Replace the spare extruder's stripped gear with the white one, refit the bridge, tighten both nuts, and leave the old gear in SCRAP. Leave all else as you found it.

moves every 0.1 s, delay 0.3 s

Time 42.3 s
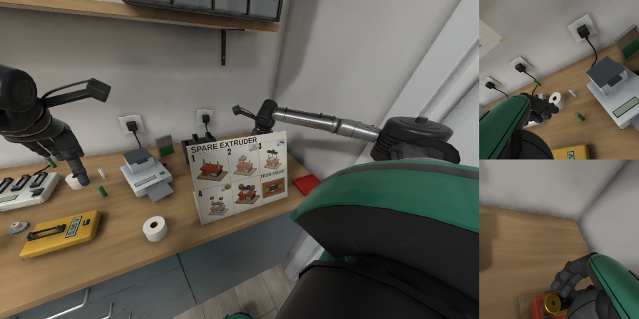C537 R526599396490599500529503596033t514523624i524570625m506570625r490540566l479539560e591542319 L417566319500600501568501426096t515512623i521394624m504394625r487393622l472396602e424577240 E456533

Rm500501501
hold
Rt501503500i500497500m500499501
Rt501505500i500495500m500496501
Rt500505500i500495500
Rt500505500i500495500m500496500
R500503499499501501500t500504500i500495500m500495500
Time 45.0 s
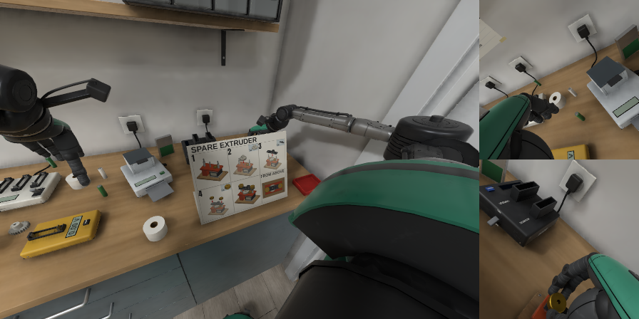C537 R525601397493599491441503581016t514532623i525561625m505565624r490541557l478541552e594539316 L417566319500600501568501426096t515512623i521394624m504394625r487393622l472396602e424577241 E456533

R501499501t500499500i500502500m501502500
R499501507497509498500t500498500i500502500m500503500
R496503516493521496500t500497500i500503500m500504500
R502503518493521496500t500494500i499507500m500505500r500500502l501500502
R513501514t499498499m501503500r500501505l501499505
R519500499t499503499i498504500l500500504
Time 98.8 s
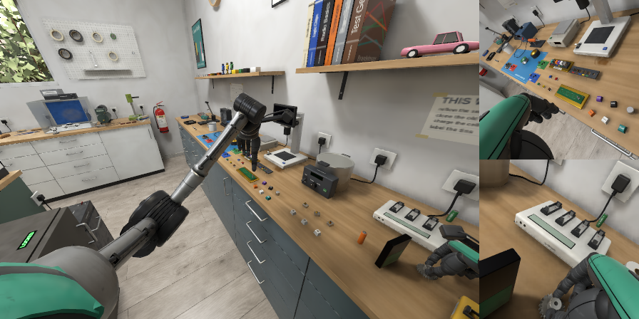C526 R623622310482597518571500570004t515533625i515561626m507544573r490540565l478539558e615578198 L511569377500600500500500400096t515512623i521394624m504394625r487393622l472396602e453573317 E525522

R500478500m500500497l500500498
R500468500m500500497r500500497l500500498
R500458499e507485501
R501448498500499500500m500500497r500501497l500501498
R506445493
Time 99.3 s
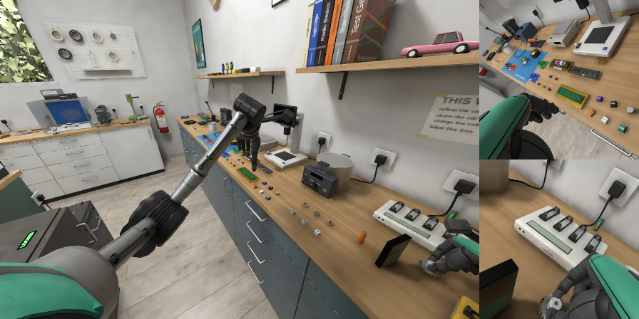C526 R623614310482597518571500570003t515534624i516560625m507544568r490540560l479540554e616576198 L511569377500600500500500400096t515512623i521394624m504394625r487393622l472396602e453573317 E525522

R513449487m500500497l500501498
R524460477r499501499
R534474468
R540487461m500501499r500501499
R543495458
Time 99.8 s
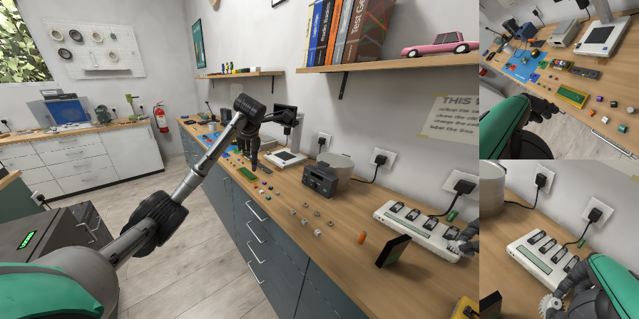C526 R628590305482597518571500571003t515534624i516560625m507544564r490541557l478541552e620566196 L511569377500600500500500400096t515512623i521394624m504394625r487393622l472396602e453573316 E525522

R543498458500499500500
R543499458r500501499e490433466
R543498459e487442476
R545498458
R543500459
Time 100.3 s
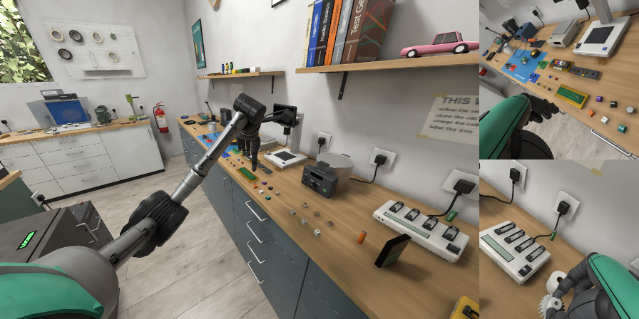C526 R646586287481597518570500571004t515534624i516560625m507545563r490542556l478541551e619548179 L511569377500600500500500400096t515512623i521394624m504394625r487393622l472396602e453573317 E525522

R540499462
R532500469
R522500477
R512500487
R505499495
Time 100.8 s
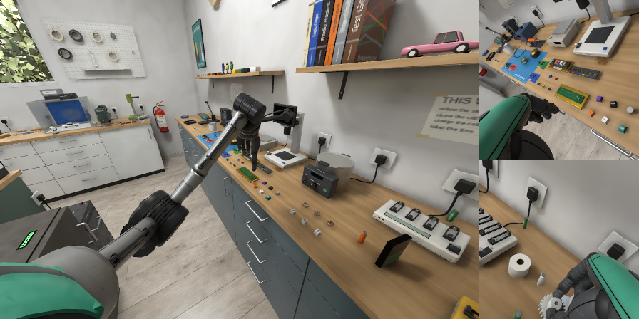C526 R668586266481596518570500571004t515534624i516560625m507545563r490543556l478541551e614529170 L511569377500600500500500400096t515512623i521394624m504394625r487393622l472396602e453573317 E525522

hold
R500500500
hold
E493501
E472504
E441509
E406515
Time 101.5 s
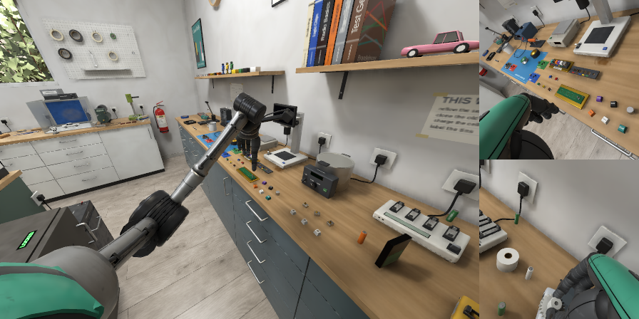C526 R672586261481597518570500571004t515534624i516560625m507545563r490543556l478541551e613529169 L511569377500600500500500400096t515512623i521394624m504394625r487393622l472396602e453573317 E525522

E376520
E356524
E347525
E351525
E367522
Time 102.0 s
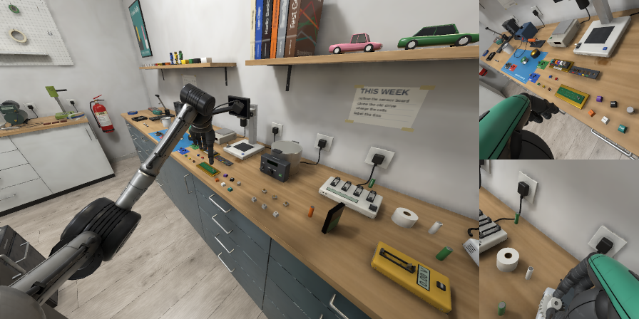C530 R647584324476597510538500592004t515534624i516560625m507545563r490543556l478541551e627527215 L454567370500600500538500407096t515512623i521394624m504394625r487393622l472396602e423571292 E503526

E395518
E431511
hold
hold
hold
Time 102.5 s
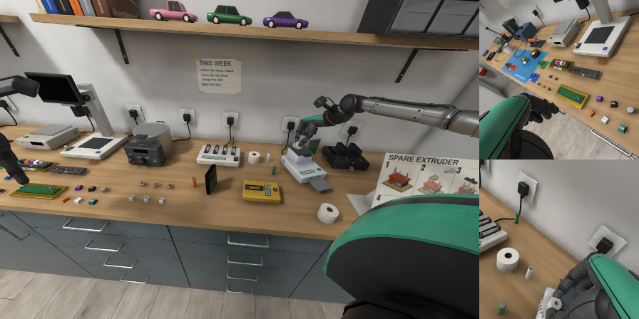C536 R558582393475597493474500597004t515534624i516560625m507545563r490543556l478541551e608525295 L377565312500600500586500449096t515512623i521394624m504394625r487393622l472396602e399569232 E465532

hold
hold
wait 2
B499498499
B498494497
B495488494
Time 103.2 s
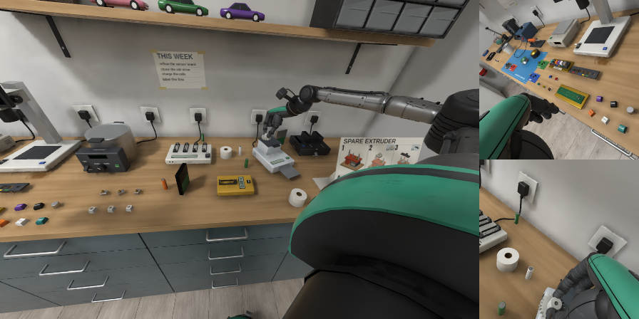C536 R537582399476597490462500593004t515534624i516560625m507545563r490543556l478541551e599525308 L367565296500600500592500460096t515512623i521394624m504394625r487393622l472396602e400569219 E458533

B493481491
B491475489
B489470486
B487465483
B485461481
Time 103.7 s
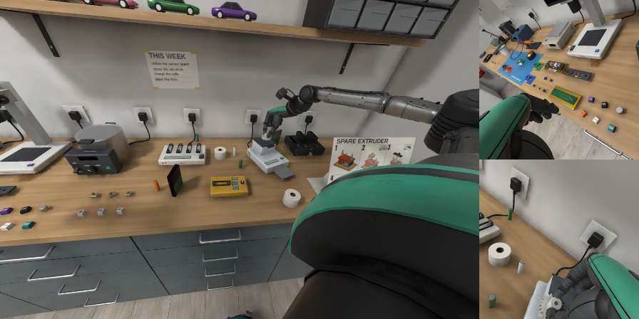C536 R537581399476597490462500593004t515534624i516560625m507545563r490543556l478541551e598525308 L367565296500600501592500460096t515512623i521394624m504394625r487393622l472396602e399569219 E458533

B483457480
B482454479
B481451477
B481450476
B480450476
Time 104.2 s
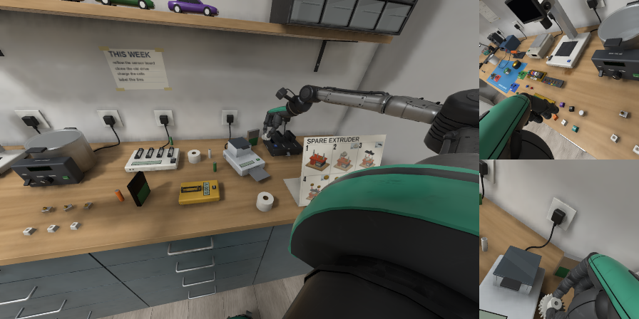C536 R537582399476597490462500593004t515534624i516560625m507545563r490543556l478541551e596525308 L367565296500600500592500460096t515512623i521394624m504394625r487393622l472396602e398569218 E458533

B481450476
B481450476
B482452477
B482455479
B483458480
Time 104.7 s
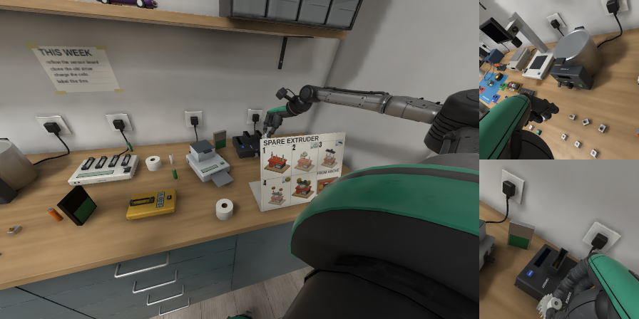C536 R537582399476597490462500593004t515534624i516560625m507545563r490543556l478541551e596525308 L367565296500600500592500460096t515512623i521394624m504394625r487393622l472396602e397569217 E458533

B485461482
B487466484
B489471486
B491476489
B494482492
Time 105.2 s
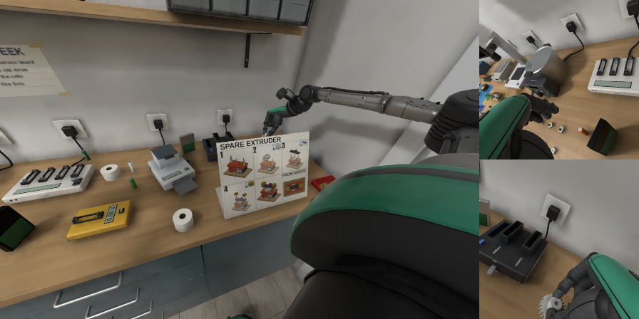C536 R537582399476596490462500593004t515534624i516560625m507545563r490543556l478541551e596525308 L367565296500600500592500460096t515512623i521394624m504394625r487393622l472396602e397569218 E458533

B496489495
B498495497
hold
hold
hold
